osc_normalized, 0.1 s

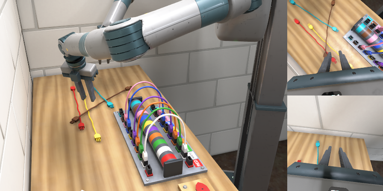R 676 -205 113, 26 -63 -73, -92 -38 1, 32. L 624 227 126, -6 -30 -95, -98 19 0, 32. Base. Camera 229 1283 710, 14 -88 -46, -99 -15 -1

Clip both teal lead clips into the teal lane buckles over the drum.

[0.157, -0.017, -0.040, -0.075, -0.046, 0.084, 0.50, 0.030, -0.110, -0.026, 0.028, -0.008, 0.127, 0.50, 0.000, 0.000, 0.000]
